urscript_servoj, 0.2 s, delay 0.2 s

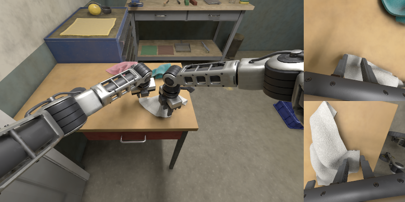R joints 80 15 -111 71 87 -63 -56, 502 -74 842, 4 1 -100, -91 -41 -4, 30. L joints 57 2 -65 49 34 -71 -121, 605 46 843, 36 4 -93, 23 -97 4, 34. Torso joints 478. Base. Head 0 49. Camera 118 0 1348, 66 0 -75, 0 -100 0
servoj([1.4032, 0.2678, -1.9446, 1.2312, 1.5188, -1.0951, -0.9828]) # right
rq_move(186) # right
servoj([1.0006, 0.0322, -1.1274, 0.8528, 0.5897, -1.2366, -2.1153]) # left
rq_move(175) # left
set_torso([0.478])
set_base([0.000, 0.000, 0.0000])
set_head([-0.0008, 0.8513])

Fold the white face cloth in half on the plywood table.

servoj([1.3414, 0.2174, -1.9369, 1.1080, 1.5410, -1.1008, -1.0911]) # right
servoj([0.9975, -0.0323, -1.1532, 0.7134, 0.5598, -1.1691, -2.1333]) # left
set_base([0.000, 0.000, 0.0002])
set_head([-0.0035, 0.8532])
